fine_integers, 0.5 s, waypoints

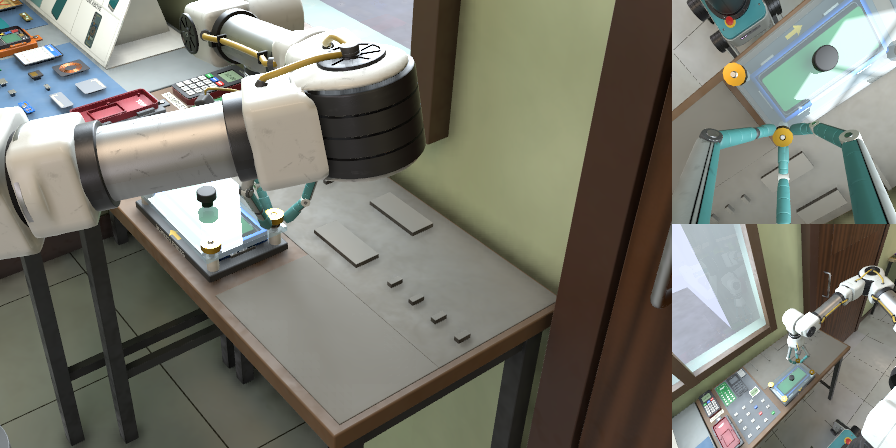R 491 -16 58, 0 0 -100, 87 49 0, 22, tips 0 -19 199, 15 7 199, -15 8 199. Base. Camera 42 -926 782, 42 69 -59, 86 -51 1
49140,-1634,5840,15805,27140,-12,2176,0,-1854,19945,1473,710,19931,-1511,770,19930,0,0,0

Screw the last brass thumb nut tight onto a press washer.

49147,-1718,5723,29415,10961,85,640,0,-697,19643,449,22,19561,-619,-104,19597,1,6,0
